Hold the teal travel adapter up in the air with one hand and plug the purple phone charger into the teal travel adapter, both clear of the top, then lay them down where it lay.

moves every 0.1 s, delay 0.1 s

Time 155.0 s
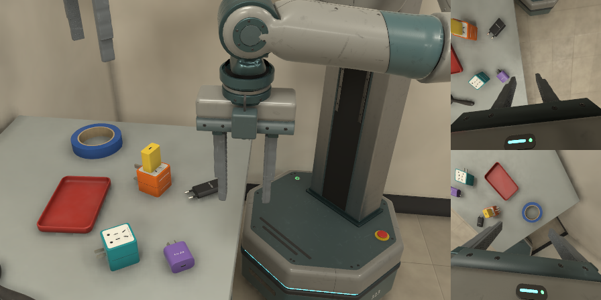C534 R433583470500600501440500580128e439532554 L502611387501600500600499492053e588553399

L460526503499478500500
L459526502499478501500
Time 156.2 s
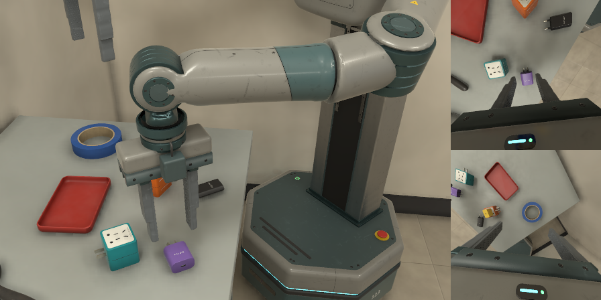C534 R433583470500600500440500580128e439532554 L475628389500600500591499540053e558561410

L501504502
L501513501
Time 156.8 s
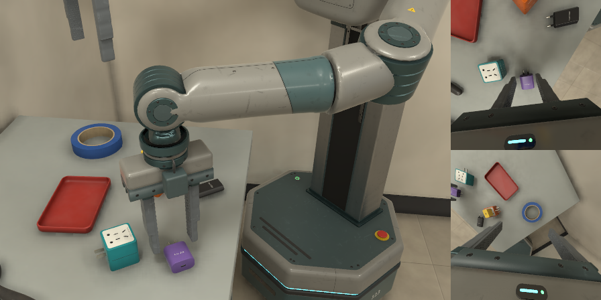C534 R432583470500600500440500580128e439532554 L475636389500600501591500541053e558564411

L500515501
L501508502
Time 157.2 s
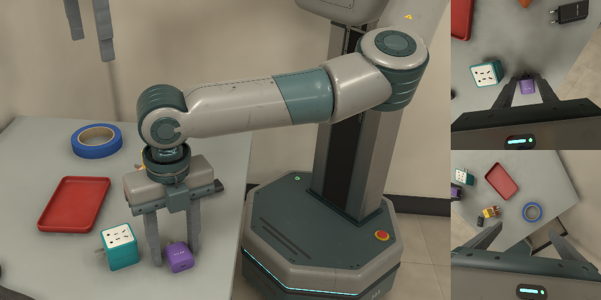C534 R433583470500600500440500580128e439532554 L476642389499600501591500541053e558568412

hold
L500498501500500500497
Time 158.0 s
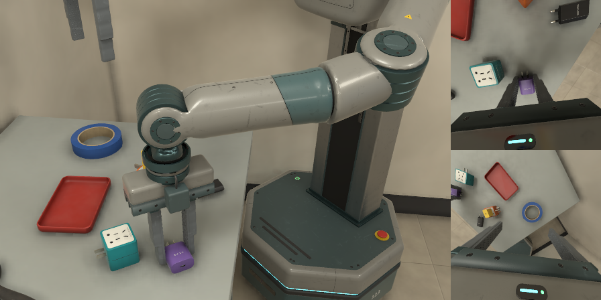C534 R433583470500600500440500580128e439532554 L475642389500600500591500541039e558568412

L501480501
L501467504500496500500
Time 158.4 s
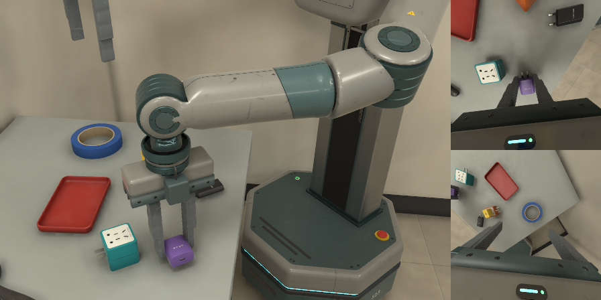C534 R432583470500600501440500580128e439532554 L476637389500600500591500542039e559565411

R500499502500500500460 L503465518503481497500
R504500500498500502460 L504474520503479497500
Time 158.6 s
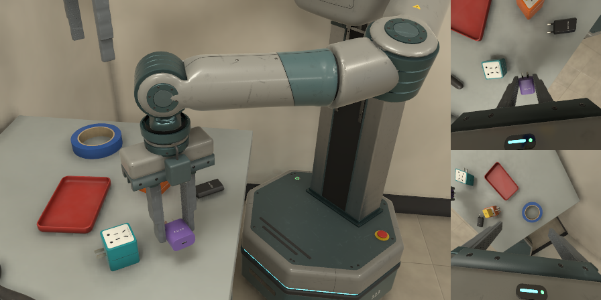C534 R433583470500600501440500580128e439532554 L476629391500600501586499550039e559562410

R511501497496499505460 L503479521503478497500
R520502493493499508476 L504482520503478497500
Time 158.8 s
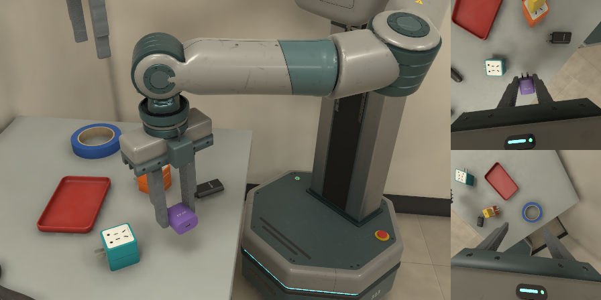C534 R433583470500600500440500580088e439532554 L477624394502600503579497561039e559560409

R527503491490499511500 L504484521503478496500
R532504489488499514500 L505485520502478496500
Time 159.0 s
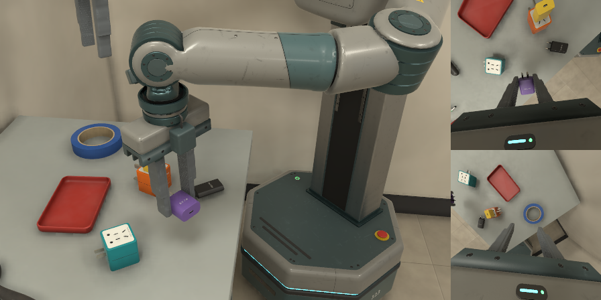C534 R437584468493600495439500579064e438532556 L477620399503600506567494574039e559559409

R536504487487498515500 L504486521502478496500
R538504486487498516500 L504486520502478496500
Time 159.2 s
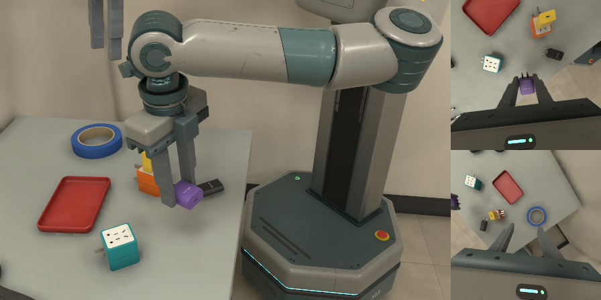C534 R441585466486598490439500579064e438532557 L478618401505600507559492580039e559559409

R538503486487498516500 L504486520502478496500
R538503486487498516500 L503486520501478495500e495491502
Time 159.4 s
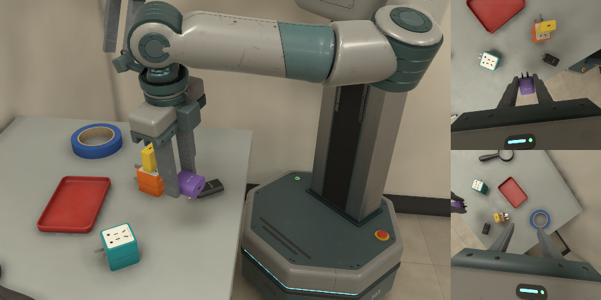C534 R447586464476595482438500579064e438533556 L479616405506599509547489588039e559558409

R538503486487498516500 L503486520501478495500e495488501
R539503487487498516500 L503485520501478495500e495484500
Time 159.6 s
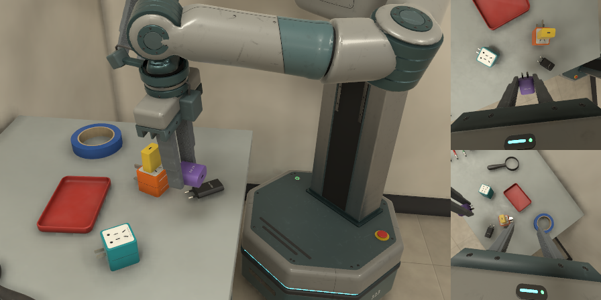C534 R456586460464589472437499578064e440533552 L479613409508599511531487594039e559556409

R539503487487498516500 L504486520502478495500e495485500
R539502487487498517500 L504485520501478495500e497486500
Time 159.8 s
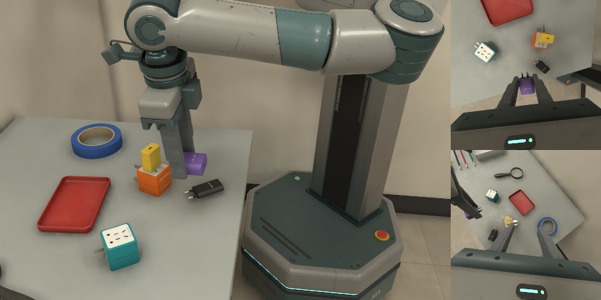C534 R462587457456583465436498577064e442533547 L480611412509599512517486598039e559553409

R539501487487499517500 L504486521501478494500e496485501
R539501487488499517500e530490460 L504486521501478494500e495484501
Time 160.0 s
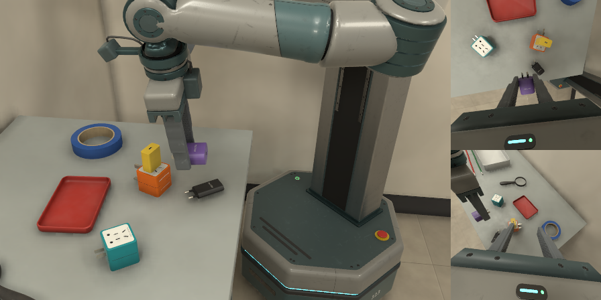C534 R469588454447574459436497577064e446534540 L481609416511598514503485599039e558550408

R539501487488499517500e538476456 L504486521501478494500
R539500488488498517500e546468454 L504485520501478494500e494486501
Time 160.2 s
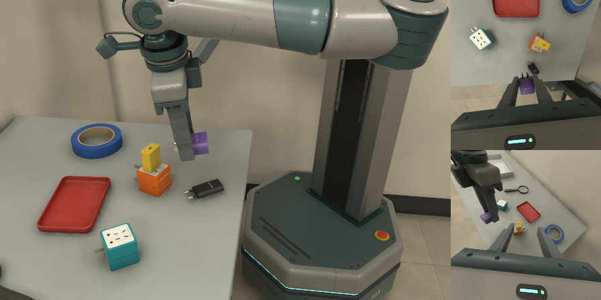C534 R474588452442567455436496577064e449533537 L481607418512598516492485599039e558549408

R540500488488499517500e552469453 L504485520500479493500e495484503
R538500489488499516500e558473454 L503485520500479493500e494485503
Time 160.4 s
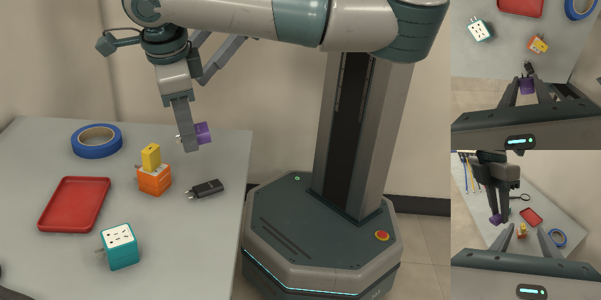C534 R481588449435557449436495576064e457527528 L482605422513597518478485596039e558547408

R535500490489499515500e562476457 L503486521500479493500e494490502
R529500492491499513500e554484466 L503486520500479493500
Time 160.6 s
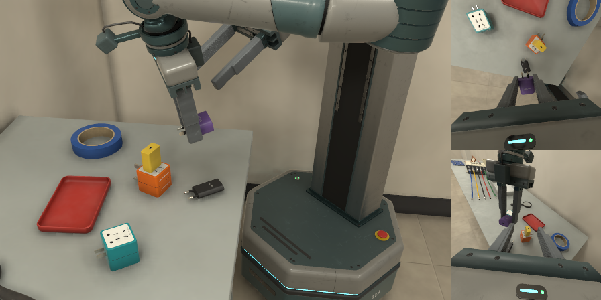C534 R488588447430546445436494576064e467522519 L483602425515597520465487593039e558543408

R523499495493500510500e542495475 L503487519500481493500
R515499498495500506500 L502489517500484494500
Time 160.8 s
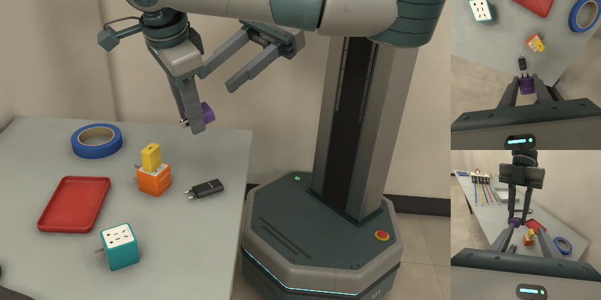C534 R495589444426534442436492576064e481518509 L484599429517596522450489586039e557541409

L501491514500487495500
R502499501 L501493509500491497500
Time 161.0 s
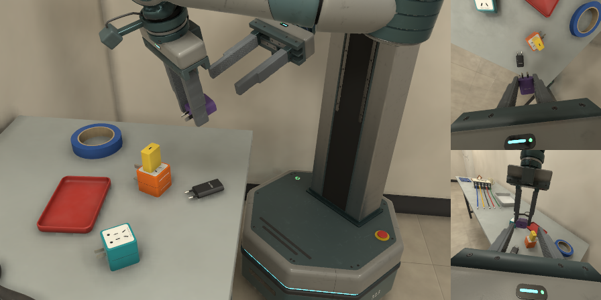C534 R497589444425530441436492577064e483518508 L484598431518596523443491582039e556541409

hold
hold
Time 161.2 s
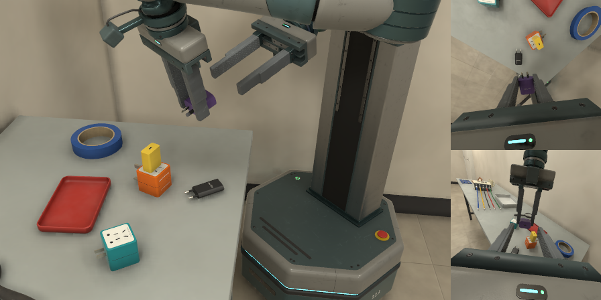C534 R497589444425529441436492577064e484519508 L484597433518595525437492577039e556540409

hold
L500499502
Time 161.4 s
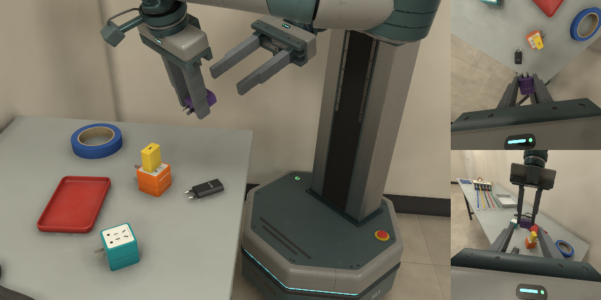C534 R498589444425530441436492577064e484519508 L484597433518595525436492577039e556540409

L500499502
hold
hold
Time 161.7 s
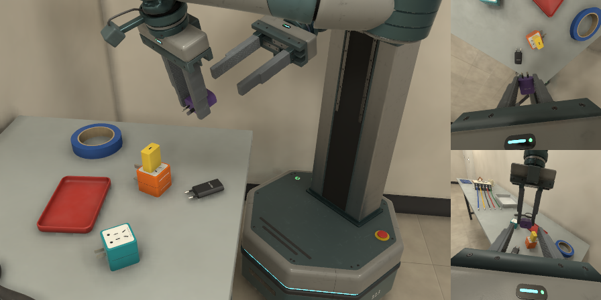C534 R498589444425530441436492577064e484519508 L484597433518595525436492577039e556541409

R500498503 L501498503
hold
hold
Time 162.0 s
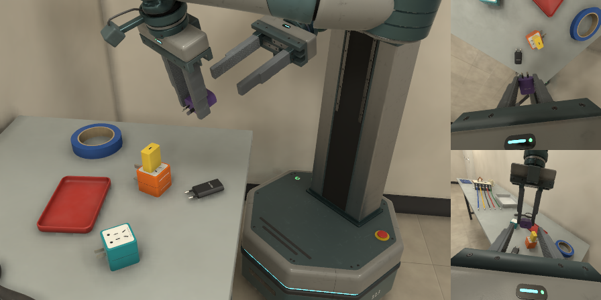C534 R498589444425530441436492577064e484519508 L484597433518595525436492577039e556541409

L500498502
hold
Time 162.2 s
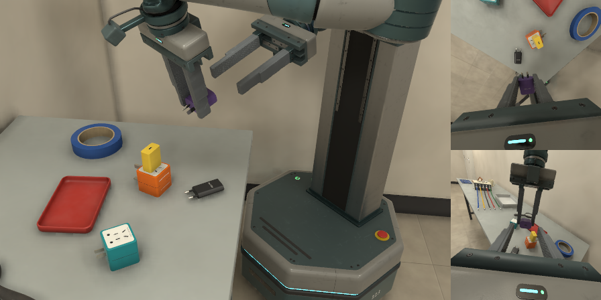C534 R498588444425530441436492577064e484518508 L484596434518595525436492577039e556540409

hold
R494502495
R487506489
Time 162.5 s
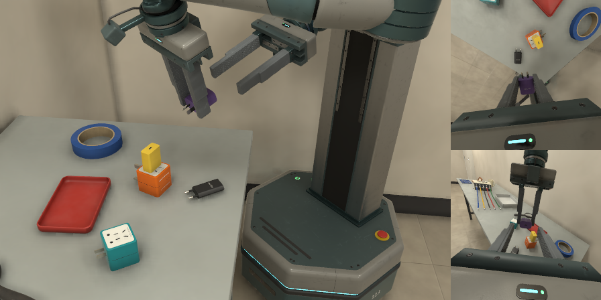C534 R497589444425530441436492577064e484518508 L484596434518595525436492577039e556540409

R481508485
R480508485500499500500 L500499502
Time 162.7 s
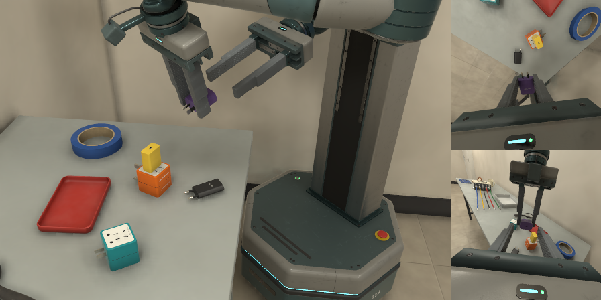C534 R495590441425530441436492577064e483519508 L484596434518595525436492577039e556540409

R481507486
R484505488
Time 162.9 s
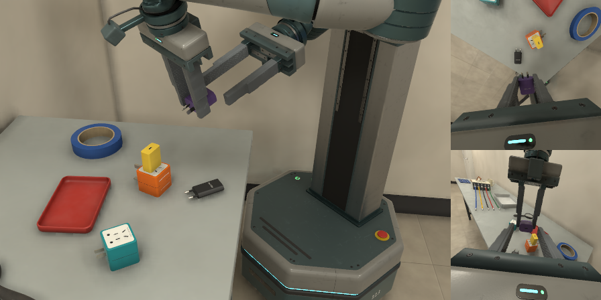C534 R491591438425529440436492576064e482519509 L484596434518595525436492577039e556540409

R490503493
R496501497
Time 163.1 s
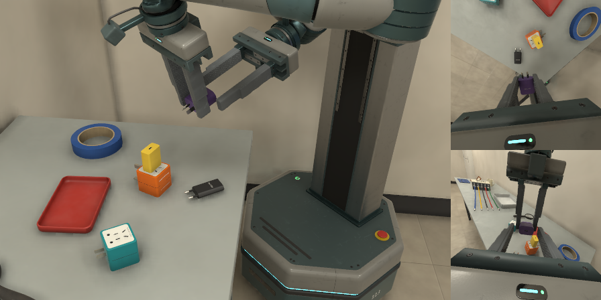C534 R488593436425530440436492576064e480520510 L484596434518595525436492577039e556540409

hold
R500499501500500500488
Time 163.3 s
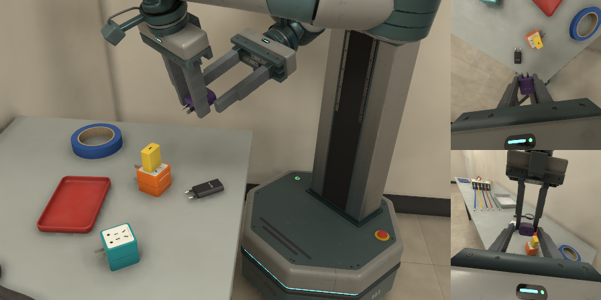C534 R487593436426530440436492576064e480520510 L484596434518595525436492577039e556540409

hold
hold
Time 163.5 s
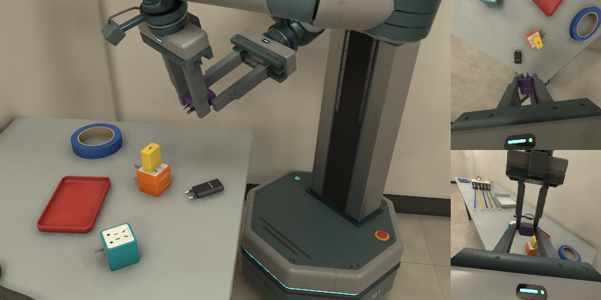C534 R487593436426530440436492576052e480520510 L484596434518595525436492577039e556540409

hold
R500499502500500500460
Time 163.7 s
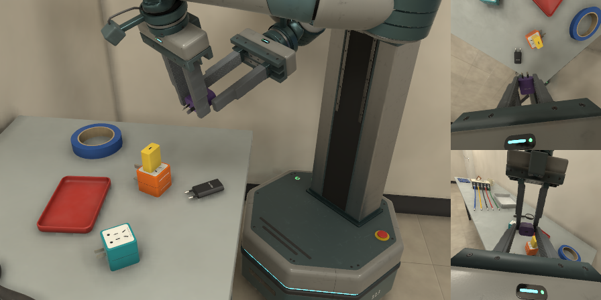C534 R487593435426530440436492576052e480520510 L484596434518595525436492577038e556540409

R500499502500500500460
R501499501500500500490
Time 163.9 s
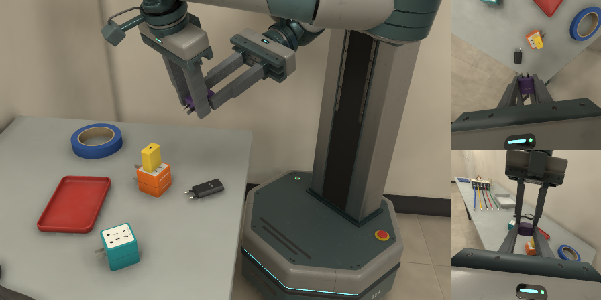C534 R487593436425530440436492576039e480520510 L484596434518595525436492577038e556540409

R501499501500500500490
R501499501500500500490 L500499502499500500521
hold
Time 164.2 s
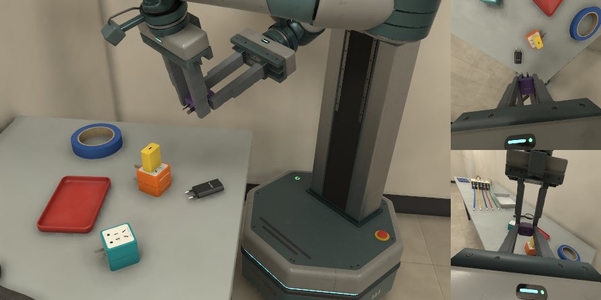C534 R487593436425530441436492576039e480520510 L484596434518595525437492577041e556540409

hold
hold
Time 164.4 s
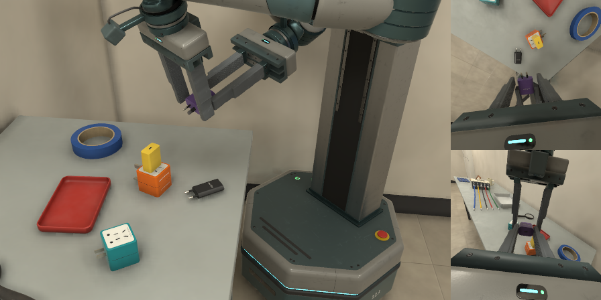C534 R487593436425530441436492576039e480520510 L484596434518595524437493577059e556540409

hold
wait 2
R500498502499499500500 L499487498501500500500e497485502
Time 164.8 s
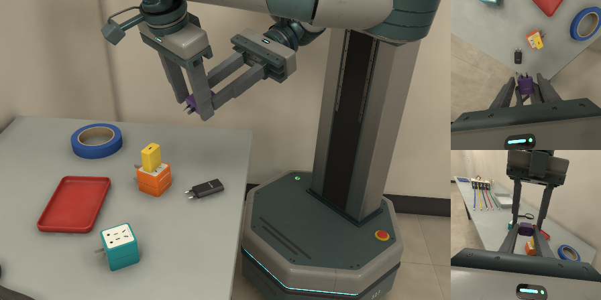C534 R487593436425530441436492576039e480520510 L484596434518595524437493577059e556540409

L496476494501500501500e496476503
L491467486498500504500
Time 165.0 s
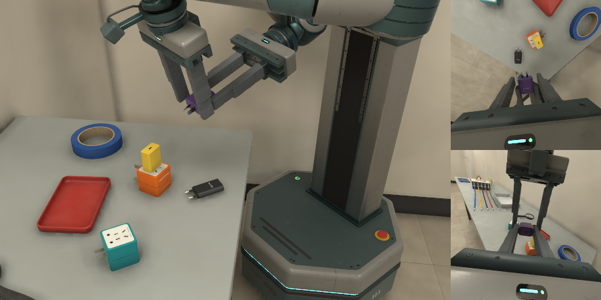C534 R487593436426530440435492576039e480520510 L484593432518595525437492577059e556536410

L487471480496501507520
L484488475492502512500
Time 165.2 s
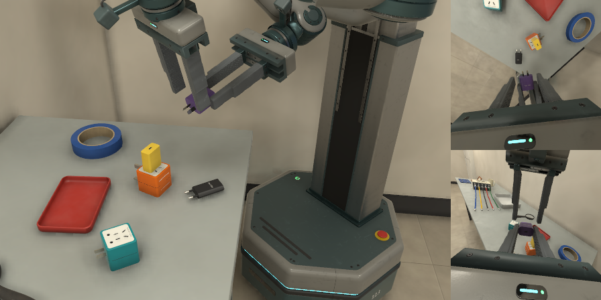C534 R487593436426529440435492576039e480520510 L482589430516596524437491577059e556534410

L482508472490503516500
L482523472488504519500
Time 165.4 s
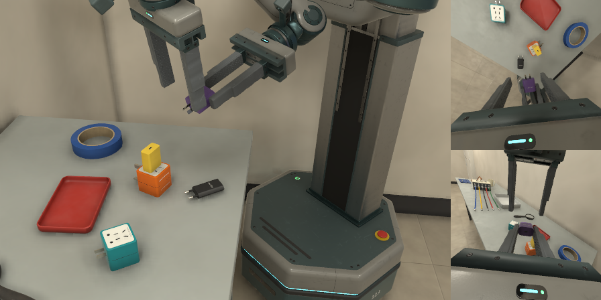C534 R487593436426529440435492576039e480520510 L479587425509598519439490578079e557531410

L482529472487504519500
L482530473486504519500
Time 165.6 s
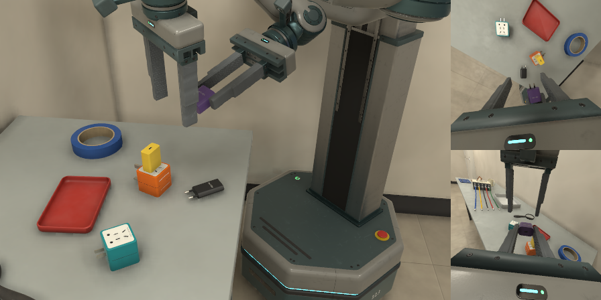C534 R487593436426530440435492576039e480520510 L475592420497599512442489581079e560533407

L482530473486504519500
L482529473486504519500
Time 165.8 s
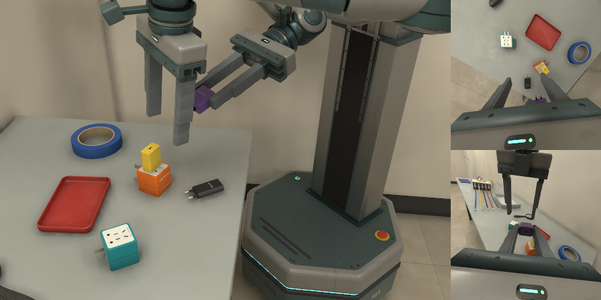C534 R487593436426530440435492576039e480520510 L472598415486599504445489583079e565536405

L482529472486503519500
L482528472486503519500
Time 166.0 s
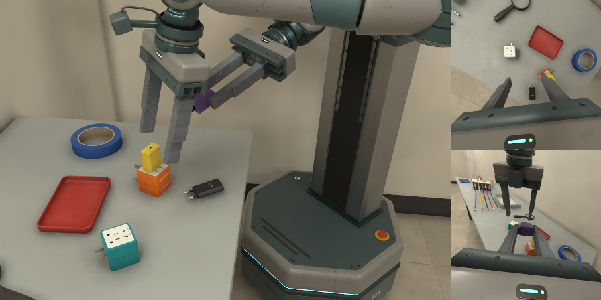C534 R487593436426530440435492576039e480520510 L468603410475597497449490585079e569540403

L483528473486503519500
L483528473485503519500
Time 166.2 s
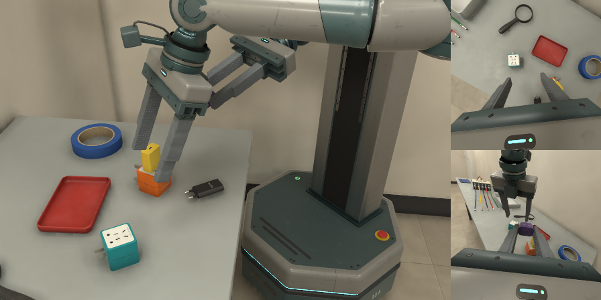C534 R487593436426530440435492576039e480520510 L464610403461591488452491587079e575546401

L484528473485503518500
R498499500501501496500 L484526475485503518500
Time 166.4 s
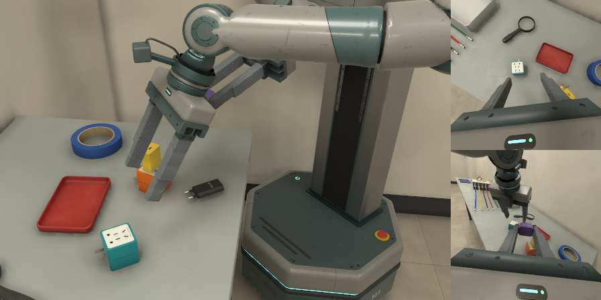C534 R487593436426530440435492576039e480520510 L462613400453587482454493588079e577549401

R494500500502501492500 L485523477486503516500
R490500499503501486500 L488518482489502513500
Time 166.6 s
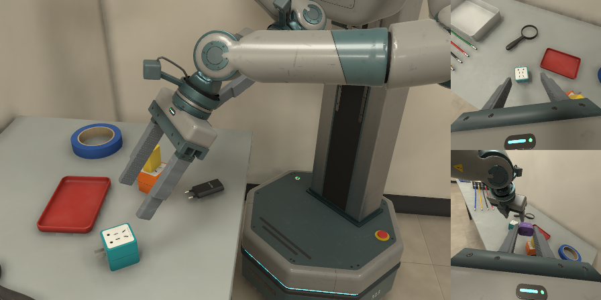C534 R487593435427533441436494576039e478519511 L458619394442578475457497590079e581556400

R487500499504502482500 L491513487491501510500e506518502
R487500498505502480500 L495507493
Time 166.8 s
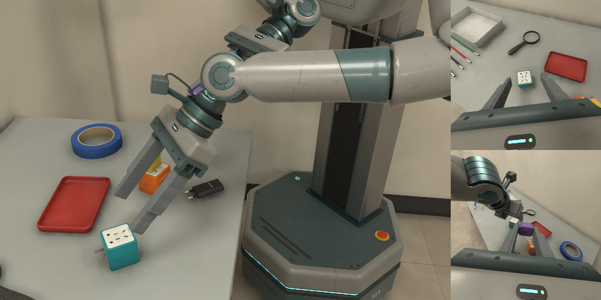C534 R484593435430542442436499577039e473518515 L456622391437572471458499591079e582560401

R487500498506503479500 L498503498497500503500
R487500498506503478500
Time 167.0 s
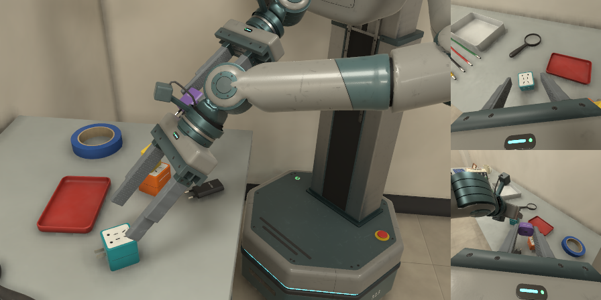C534 R482594434435553445438504578039e468517519 L455623390435570470458500591079e583561401

R487500498506504478500
R487500498507504478500
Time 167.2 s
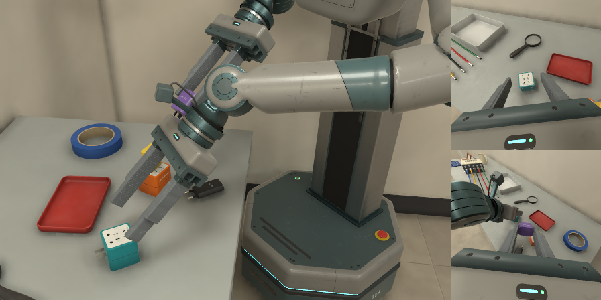C534 R480594434440561448440509580039e466517521 L456623390435570470458500591079e583561401

R487500498507505479500
R487499498507505479500
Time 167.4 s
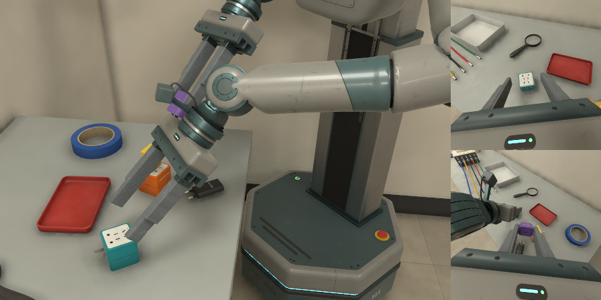C534 R477594433447571453444513582039e462517525 L456623390435570470458500591079e583561401

R487498499508505479500
R487498499508506479500
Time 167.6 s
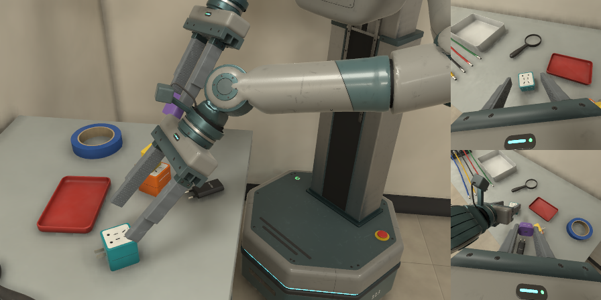C534 R474594433458581459450517585039e457519530 L456623390435570470458500591079e583561401

R488498500509506480500
R488499500509507480500
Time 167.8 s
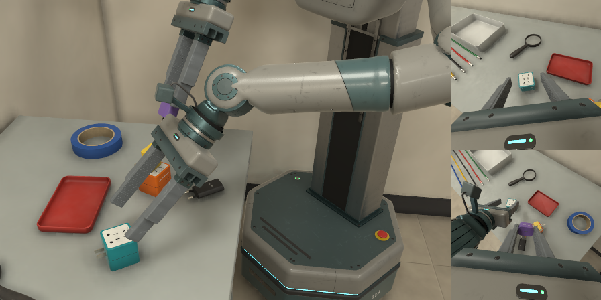C534 R472594433468588465456519588039e455520531 L456623390435570470458500591079e583561401

R488498499509507481500
R488497499509507481500
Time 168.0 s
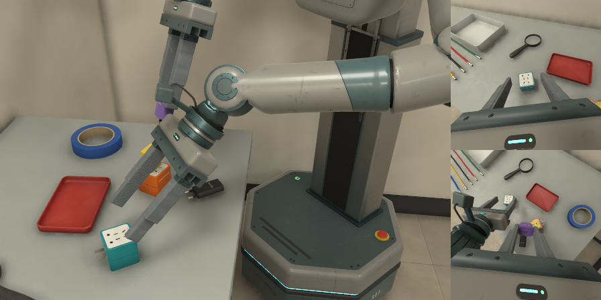C534 R470594432475592470460519590039e455521531 L456623390435570470458500591079e583561401

R489497500510507481500
R488497500510507482500
